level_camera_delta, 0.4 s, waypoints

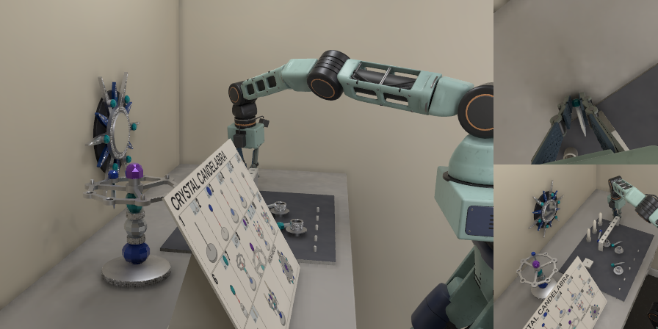R 17 441 1641, 8 98 15, 88 0 -48, 18. Base. Camera 1268, 1 23 97, 100 -2 0

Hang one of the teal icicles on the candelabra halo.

R495412514507498503494 B500500500
